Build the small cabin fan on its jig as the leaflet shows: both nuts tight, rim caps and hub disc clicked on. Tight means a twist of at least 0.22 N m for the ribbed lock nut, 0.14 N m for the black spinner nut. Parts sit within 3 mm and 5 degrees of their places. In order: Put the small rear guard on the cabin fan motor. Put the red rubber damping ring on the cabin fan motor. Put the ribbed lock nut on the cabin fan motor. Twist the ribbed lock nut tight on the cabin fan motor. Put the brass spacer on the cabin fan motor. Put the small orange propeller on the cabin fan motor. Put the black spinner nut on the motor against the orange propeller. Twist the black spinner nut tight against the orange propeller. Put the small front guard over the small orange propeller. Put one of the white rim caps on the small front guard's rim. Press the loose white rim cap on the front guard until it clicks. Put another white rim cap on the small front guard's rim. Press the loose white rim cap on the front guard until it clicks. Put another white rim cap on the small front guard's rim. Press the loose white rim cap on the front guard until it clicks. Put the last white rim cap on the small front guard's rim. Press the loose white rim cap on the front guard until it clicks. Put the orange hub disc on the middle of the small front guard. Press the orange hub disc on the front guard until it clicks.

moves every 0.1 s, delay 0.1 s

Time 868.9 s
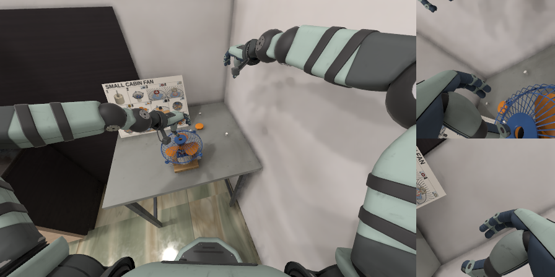C549 R522554387491588546459455579048t513508605i520569605m505569605r491534555e559515278 L473599354518595526445531422053t512494604i520428605m506428605r492466556e402534280

L496502530510477500500t500499500i500504500m500505500
L498514535501481499500t500495500i500502500r500500499
L499526539492487498500t500501500i500502500m500501500r500501500
L501536538486490498500t500496500i500505500m500505500
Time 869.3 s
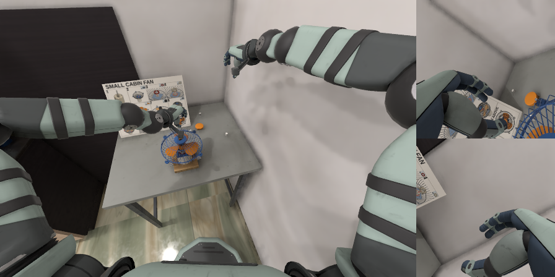C549 R522554388491588546459455579048t513508605i520569605m505569605r491534555e559515279 L470600368508592539472539412038t512487604i520435605m506435605r492466556e412533287

L502541535485491498500t500496500
L503542533484491498500
L503542532484491498500t500496500i500503500r500499499
L503542530485491498500t500501500i500501500r500499500
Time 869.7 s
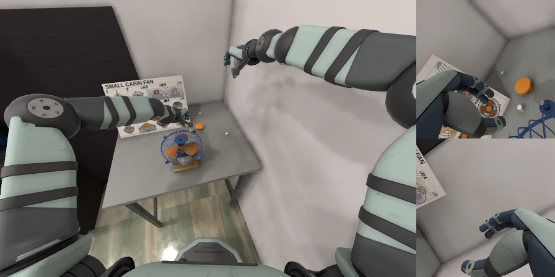C549 R522554387491588546459455579048t513508605i520569605m505569605r491534555e559515278 L471617383507598518486519403030t512482604i520440605m506440605r492467556e427543300

L502542528487492498500t500499500m500501500
L501536523493495499500i500499500m499500500
L501530517t500499500
L500523511501500500500m500499500
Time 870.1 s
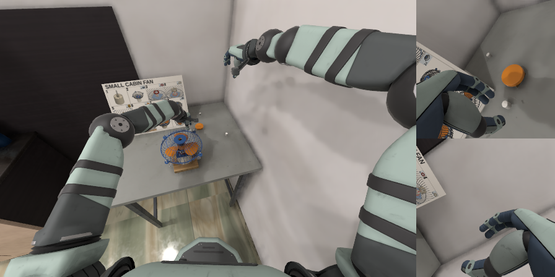C549 R522554387491588546459455579048t513508605i520569605m505569605r491534555e559515278 L471635395509600499497500400028t512481604i520441606m505441605r492466556e443561308

L500517506
L499509502
hold
hold
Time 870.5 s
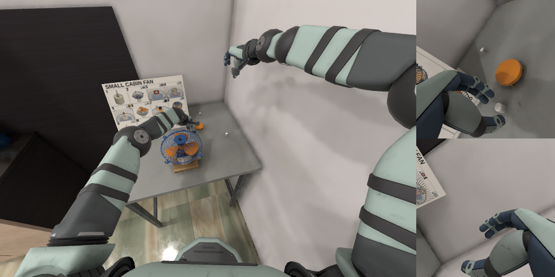C549 R522554387491588546459455579048t513508605i520569605m505569605r491534555e559515278 L472643399509600500497500400028t512481604i520441606m505440605r492466556e449571309

hold
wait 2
L499499497
L498499497
hold
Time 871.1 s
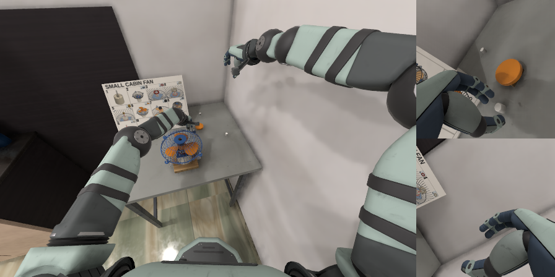C549 R522554387491588546459455579048t513508605i520569605m505569605r491534555e559515278 L471643399509600500497500400028t512481604i520441606m505440605r492466556e448571309

hold
hold
L501504501
L502510504
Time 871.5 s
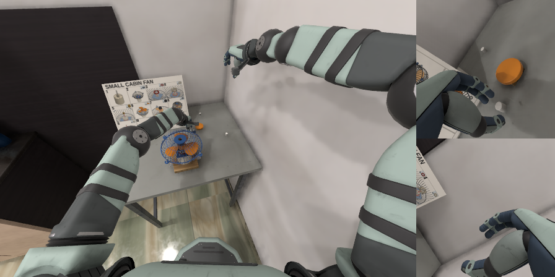C549 R522554387491588546459455579048t513508605i520569605m505569605r491534555e559515278 L471644399509600500497500400028t512481604i520441606m505440605r492466556e449572309

L502513503
L501511500
L500506497
hold
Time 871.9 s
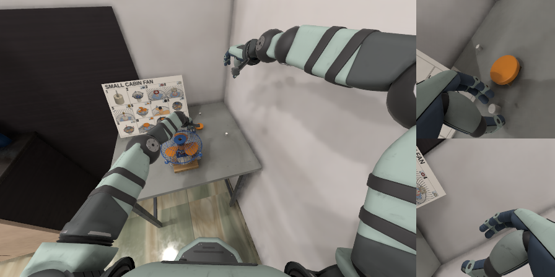C549 R522554387491588546459455579048t513508605i520569605m505569605r491534555e559515278 L472649400509600500497500400028t512481604i520441606m505440605r492466556e453579308

hold
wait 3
Lt500497500i500504500m500503500
L499499497t500496500i500506500m500505500
Lt500496500i500506500m500505500
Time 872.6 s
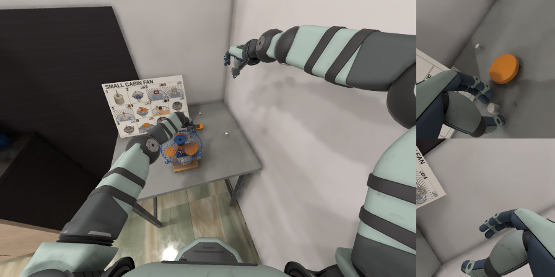C549 R522554387491588546459455579048t513508605i520569605m505569605r491534555e559515278 L472649400509600500497500400027t512481604i520441606m505440605r492466556e453579309

Lt500496500i500506500m500505500
Lt500496500i500506500m500505500
Li500506500m500505500
Lt500497500i500506500m500505500
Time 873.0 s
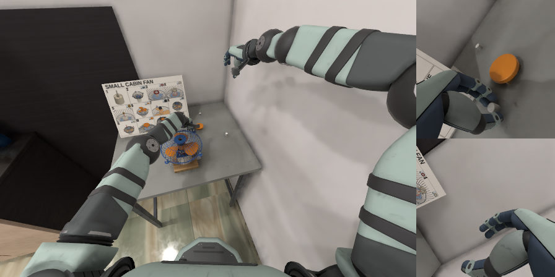C549 R522554387491588546459455579048t513508605i520569605m505569605r491534555e559515278 L471649401509600500497500400015t513476604i520449606m505447605r492466556e453580309

Lt500496500i500506500m500505500
Lt500496500i500506499m500505500
Lt500499500i499502499m500501500
Lt500494498i499503498m500503498r500500499
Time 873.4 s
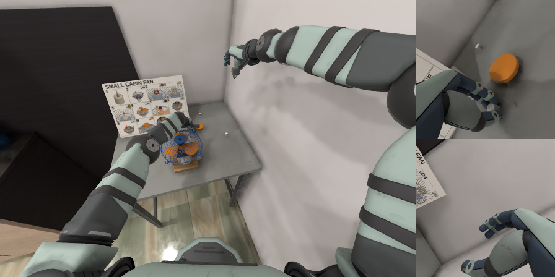C549 R522554387491588546459455579048t513508605i520569605m505569605r491534555e559515278 L471649401509600500497500400007t513473605i521455606m505452606r492466556e453579309

Lt501488496i498504498m499505497r500500497
Lt501489497m500504498
Li499504499m500505498
Lr500500498
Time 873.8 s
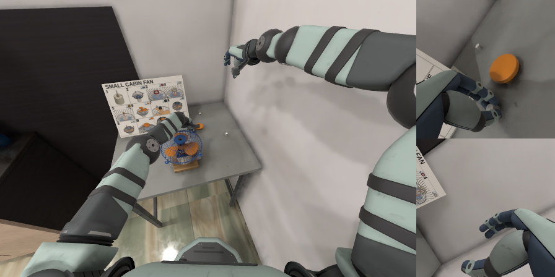C549 R522554387491588546459455579048t513508605i520569605m505569605r491534555e559515278 L471649401509600500497500400005t513472604i519456605m505452605r492466553e453580309

Lm499506497r500500498
Lm499506497r500500498
hold
Lt500491497r500500498
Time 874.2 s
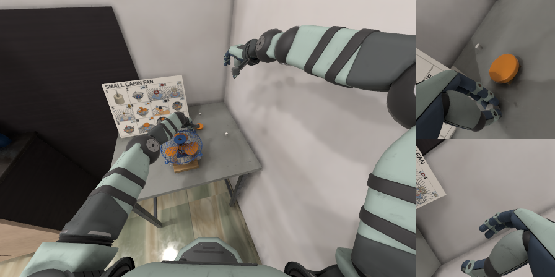C549 R522554387491588546459455579048t513508605i520569605m505569605r491534555e559515278 L471649400509600500497500400005t513472604i520457605m505452605r492466551e453580309

hold
hold
Lr500499498
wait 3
L499489496r500499499
L498478496
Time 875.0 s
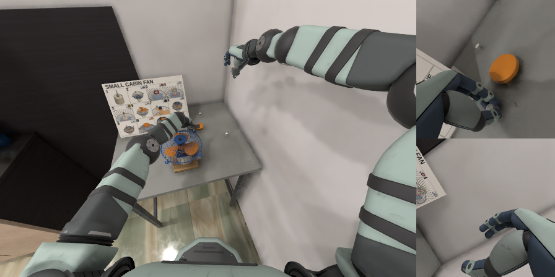C549 R522554387491588546459455579048t513508605i520569605m505569605r491534555e559515278 L471649401509600500497500400004t513472604i520457605m505452605r492465548e453580309

L493466495502501500500
L487459493505502501500
L481453491508503501500
L477452488509503501500
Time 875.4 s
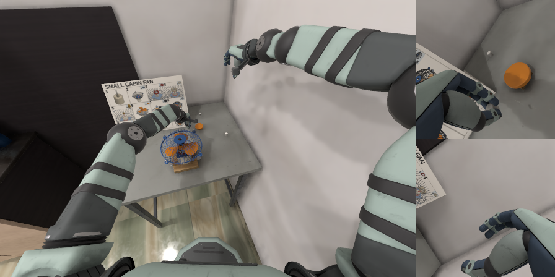C549 R522554387491588546459455579048t513508605i520569605m505569605r491534555e559515278 L469636399508600504496504400004t513471604i520457605m505452605r492464547e444565309

L475451486510503502500
L476452484510504502500
L478455479508504501500
L480459472503504501500
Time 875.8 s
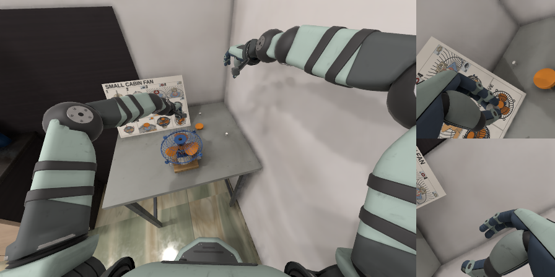C549 R522554387491588546459455579048t513508605i520569605m505569605r491534555e559515278 L459616395506598518490519402004t513471604i520457605m505452605r492464547e428547302

L484469462495505500500
L489479455488506499500t499489496m500507497
L492490453484506499500t499488496i499504499
L494498455485506500500t500487495i499504498m500508496
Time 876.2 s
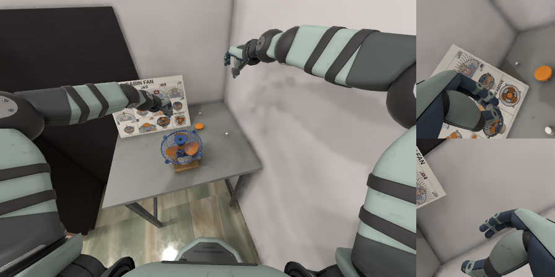C549 R522554387491588546459455579048t513508605i520569605m505569605r491534555e559515278 L453603380508599514483515403004t513471604i520457605m505452605r492464547e415534290

L493508462490504500500
L493514470495502500500e482504490
L493516479t500490497i500502499
L495514486499500500500t500492498i500501500m499507497
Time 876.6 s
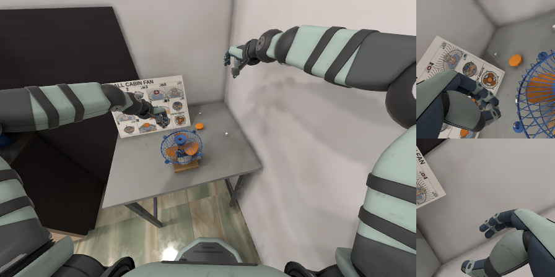C549 R522554387491588546459455579048t513508605i520569605m505569605r491534555e559515278 L450605363508600499477501403004t512471604i520457605m505451605r492464547e408532283

L498508493
hold
Li499502499
hold
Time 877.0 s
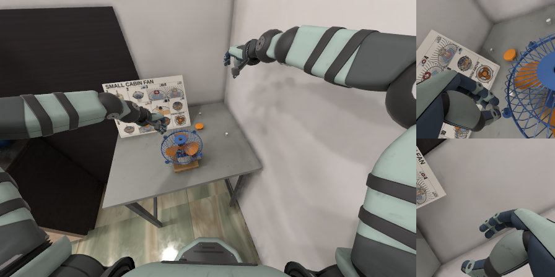C549 R522554387491588546459455579048t513508605i520569605m505569605r491534555e559515278 L448609360509600498477500403004t512471604i520457605m505451605r492464547e405533282

hold
hold
hold
L501500500
hold
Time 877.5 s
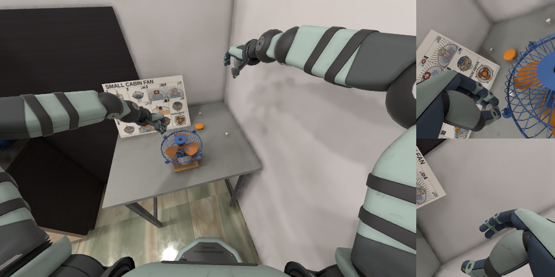C549 R522554387491588546459455579048t513508605i520569605m505569605r491534555e559515278 L448609360509600498477500403004t512471604i520457605m505451605r492464547e405533282

L501499500
hold
L501499499
L501500499
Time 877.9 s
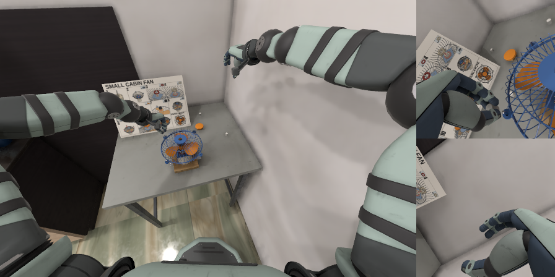C549 R522554387491588546459455579048t513508605i520569605m505569605r491534555e559515278 L448609360509600498477500403004t512471604i520457605m505451605r492464547e406533282

L502502499
L502504499
L501504499
L500504499
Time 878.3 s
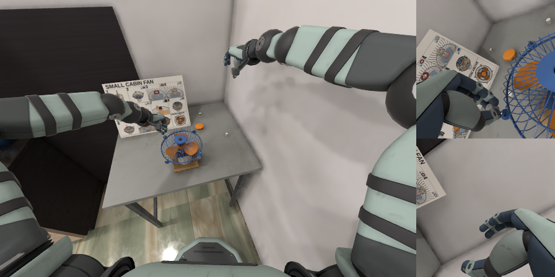C549 R522554387491588546459455579048t513508605i520569605m505569605r491534555e559515278 L449611360509600498477500403004t512471604i520457605m505451605r492464547e406534283

L500504499
L501504498
L501504498
L500504499i500501500m500508496
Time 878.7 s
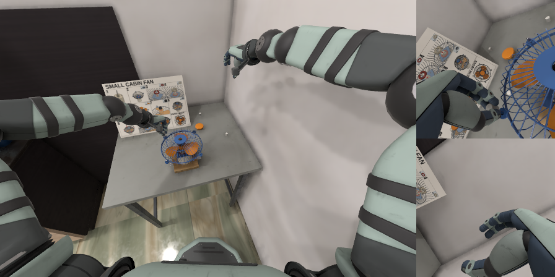C549 R522554387491588546459455579048t513508605i520569605m505569605r491534555e559515278 L449613360508600498477500403004t512471604i520457605m505451605r492464547e406535283

L500504499
L501504499
L501504499
L501504499
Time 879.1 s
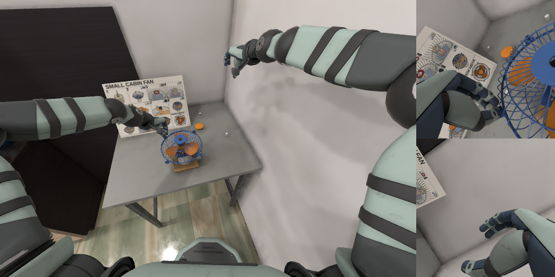C549 R522554387491588546459455579048t513508605i520569605m505569605r491534555e559515278 L449615360509600498477500403004t512471604i520456605m505451605r492464547e406535284

L500504499
L500504499
Lt500489496i499502499m500508496
Lt500488496i499503499m500508496
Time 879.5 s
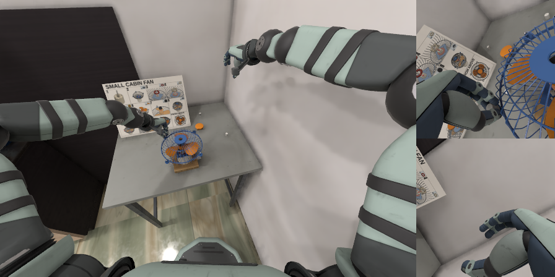C549 R522554387491588546459455579048t513508605i520569605m505569605r491534555e559515278 L449616361509600498477500403004t513472604i520456605m505452605r492464547e406536285

Lt499487495i499504499m500509496
hold
Lt499492497i500502499m499505497
Lt500499500i500500499m499501500
